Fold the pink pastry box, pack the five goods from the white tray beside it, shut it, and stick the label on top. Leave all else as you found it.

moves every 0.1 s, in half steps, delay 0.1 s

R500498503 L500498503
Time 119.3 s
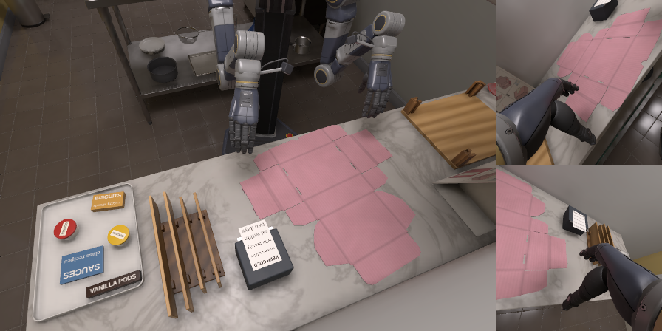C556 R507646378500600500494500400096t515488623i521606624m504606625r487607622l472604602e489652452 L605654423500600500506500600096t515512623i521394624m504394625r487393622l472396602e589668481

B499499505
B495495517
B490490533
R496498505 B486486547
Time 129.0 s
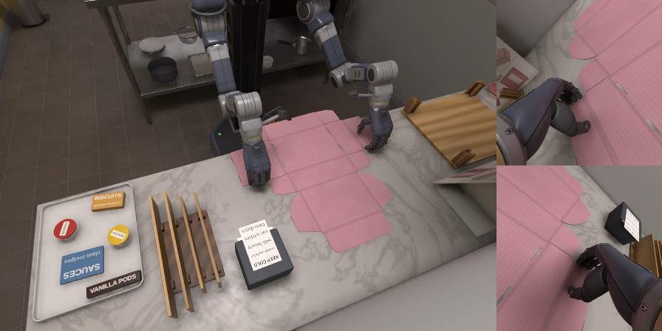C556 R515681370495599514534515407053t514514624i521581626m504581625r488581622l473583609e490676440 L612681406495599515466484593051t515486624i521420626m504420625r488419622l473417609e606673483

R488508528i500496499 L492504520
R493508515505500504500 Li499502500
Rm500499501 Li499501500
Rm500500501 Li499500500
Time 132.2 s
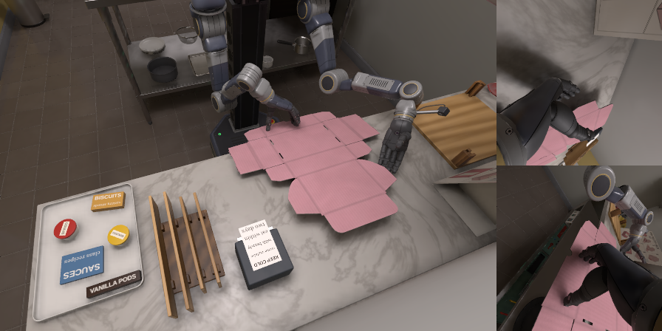C556 R538686425513593465594500534092t515494624i521600625m504600625r488601622l472599605e480696469 L624665373446490417480405525088t514505624i521402625m504402625r487402622l473403606e594673476

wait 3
L497498502
Rm500499501
L497498502
Rm501499501
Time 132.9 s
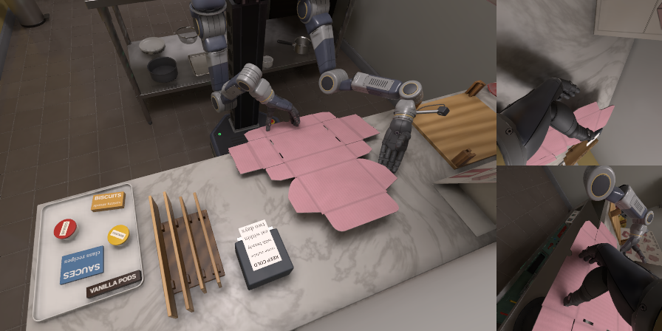C556 R538686425513593465594500534092t515494624i521600625m504601625r488601622l472599605e480696469 L623665373446490417480405525088t514505624i521402625m504402625r487402622l473403606e594673476

hold
hold
L480498490500504500500
L462498478500508500500
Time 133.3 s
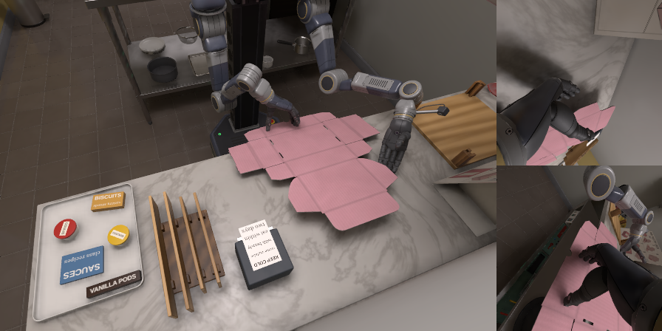C556 R538686425513593465594500534092t515494624i521600625m504600626r488601622l472599605e480696469 L623665373445490417480405525088t514505624i521402625m504402625r487402622l473403606e594674476

L456498473499512498500
Rm500499500 L460498475499516498500
L461498476500518500500
R500498500 L463498480500518500500
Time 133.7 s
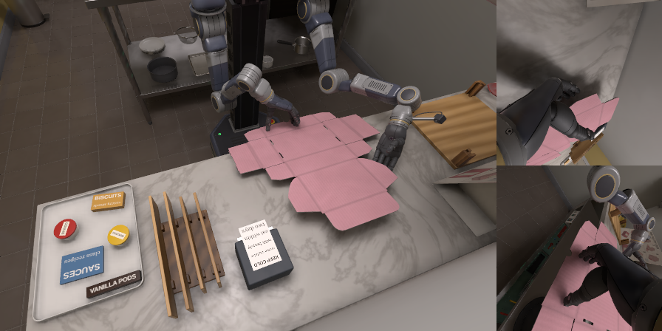C556 R538686425513593465594500534092t515494624i521600625m504600626r488601622l472599605e480696469 L614665367437490423482405527088t514505624i521402625m504402625r487402622l473403606e593671473

R500480500497500500500m500499499 L477498489500512500500
R501462494492500499500
R506456484483500493500
R512460469473500490500m500501500 L500496503
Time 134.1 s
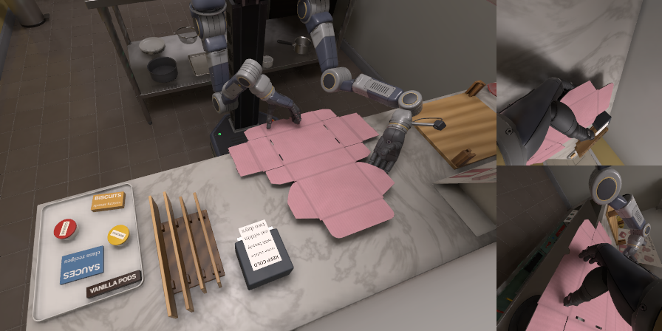C556 R539681424514591461594500534091t515494624i521600625m504599625r488601622l472599605e482695466 L610665365432490428484405528088t514505624i521402625m504402625r487402622l473403606e594667470

R517472448463500487500
R521484433454500484500 Li500501500
R525494428453500482500
R524500431454500484500
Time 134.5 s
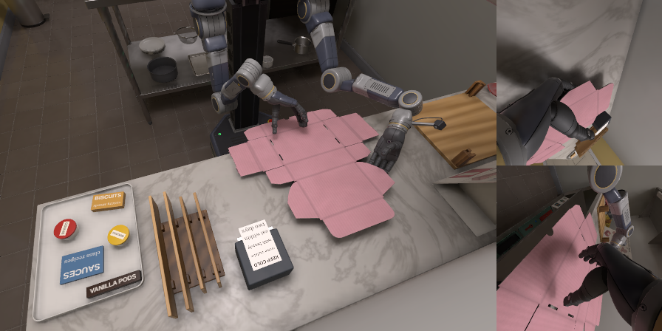C556 R543675411523574437594500534091t515494624i521600625m504600625r488601622l472599605e481695466 L610665365432490428484405528088t514505624i521402625m504402625r487402622l473403606e594667470

R517512451463500487500
R507528473474500491500
R503536488484500494500
R500536497489500495500
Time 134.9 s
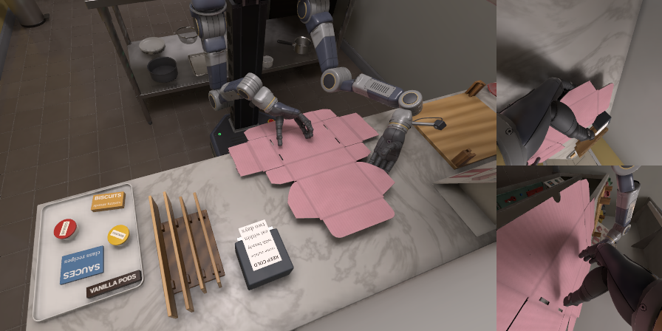C556 R547678400528556422594500534091t515494624i521600625m504600625r488601622l472599605e477698474 L610665365432490428484405528088t514505624i521402625m504402625r487402622l473403606e594667470

R500536500492500496500
R500538500493500497500
R500530497 Ll500499500
R500524497i504500501
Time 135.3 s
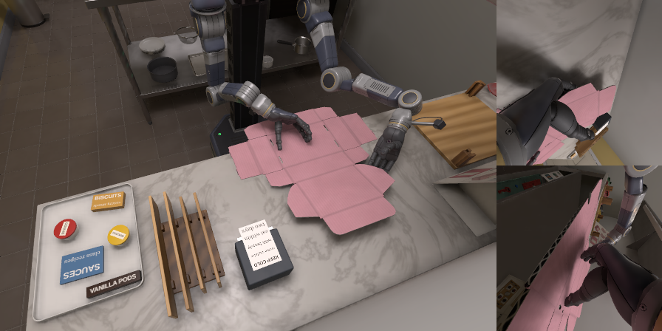C556 R547683400530549418594498534092t513494624i516600625m504600625r488601622l472599605e473700482 L609665366432490428484405528088t514505624i521402625m504402625r487402622l472402606e594667470

Ri506500501
Rt504500500
Rt505500500i508500500 Lt501504500i500497501m500497500r500496500l499498499
Rt506500500 Lt501508499i500493499m500491500r500493500l499494497
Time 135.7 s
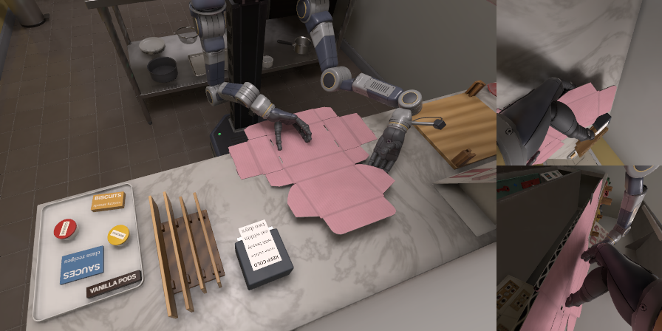C556 R547683400531548418594497534092t512493624i515600625m503600625r488601622l472599605e473700483 L609665366432490428484405529089t514505624i521401625m504401625r487401622l472401605e594667470

Rt507500501i509499501 Li500493499m500490500r500493500l499493496
Ri510499501 Lm500495500l500496498
Rt508500501i510499501 Li500499499
Ri511499501 Lm500502500
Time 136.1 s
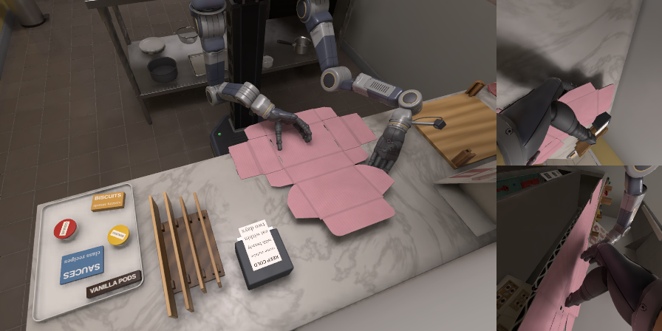C556 R547683400531548418594497534092t512493624i516600625m504600625r488601622l472599605e473700483 L610665366432490428484405528096t515512623i521392624m504392625r487394622l472395602e594667470

Rt508500500 L497498500
Ri511499501 L487494499496506498500i500499499
Rt508501500i512498501 L477490499493514497500
L473486500493518497500
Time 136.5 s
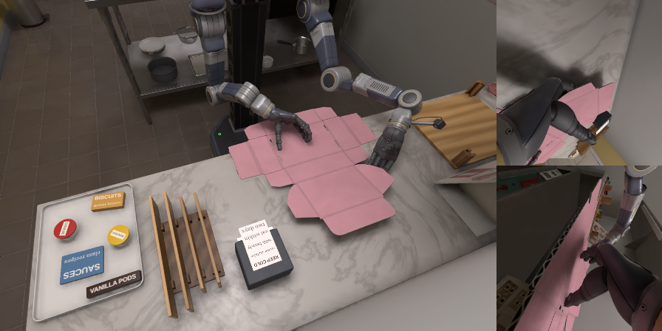C556 R547683400531548418594497534092t514493624i518600625m504600625r488601622l472599605e473700483 L608664366429489430484406531096t515513623i521395625m504394625r487394622l472395602e594667470

Ri512498500 L473484500492518499500i500497499
Ri513498500 L473484500492516499500
L472484503490516497500
Ri513498501 L474480511485516493500l500501501
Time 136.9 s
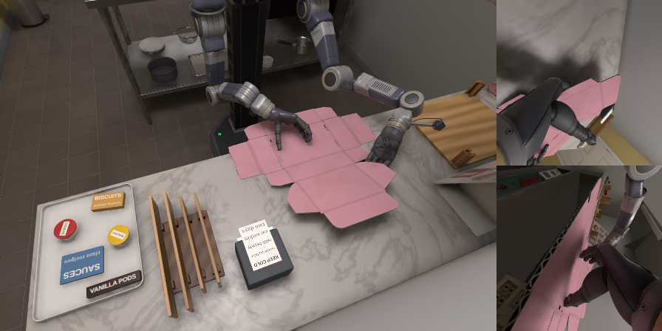C556 R547682400531547418594497534093t515493624i519600625m504600625r488601622l472599605e473700483 L603662366422487439487408537096t515513623i521393624m504393625r487393622l472394601e594665469

Ri513497501 L474474521479516488500
Rt506502501 L474470536473514483500l500503502
L477468546466514480500i500501500l499503502
Rt506503501i513497501 L477470553464514477500
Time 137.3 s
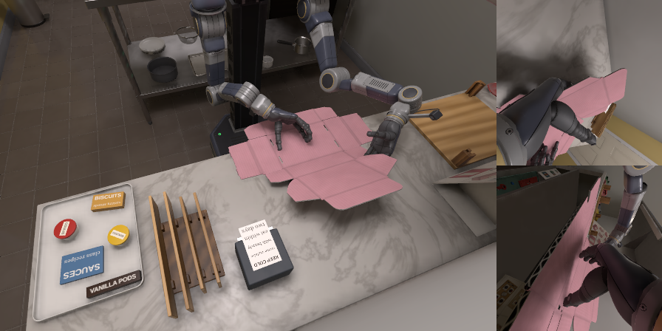C556 R547682400531547418594496533093t516493624i520600625m504600625r488601622l472599605e473700483 L598656373413487452482419555096t515513623i521392623m504393625r487393622l473394601e593667470

L479474557461514474500i500502500l498503502
L482484554462516471500
L484492553462516468500
Ri513496500 L486500552461514466500i499497499
